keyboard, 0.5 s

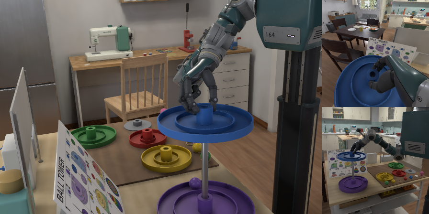R 95 295 836, 17 83 -53, -94 -3 -34, 32, tips 15 23 124, 24 70 126, 6 69 125, -10 43 55, -22 42 51. Base. Camera 616, -1 33 95, 100 5 0

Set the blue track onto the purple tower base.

> d1 f95 w1 x15
